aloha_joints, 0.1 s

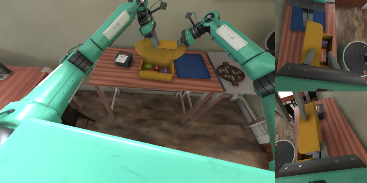R joints 80 25 -70 62 -67 74 -59, 753 -68 162, -1 71 -70, 100 1 0, 3. L joints 73 17 -48 77 -98 96 -39, 688 25 208, 1 -51 -86, -100 1 -2, 45. Torso joints 439. Base. Camera 126 14 533, 57 12 -81, 20 -98 0
[1.276, 0.296, -0.834, 1.339, -1.702, 1.681, -0.673, 0.40, 1.403, 0.437, -1.226, 1.074, -1.174, 1.299, -1.035, 0.02, 0.439, 0.000, 0.000, 0.000]

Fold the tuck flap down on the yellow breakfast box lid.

[1.297, 0.317, -0.799, 1.332, -1.681, 1.738, -0.677, 0.40, 1.406, 0.437, -1.227, 1.074, -1.173, 1.300, -1.018, 0.00, 0.437, 0.000, 0.000, 0.000]
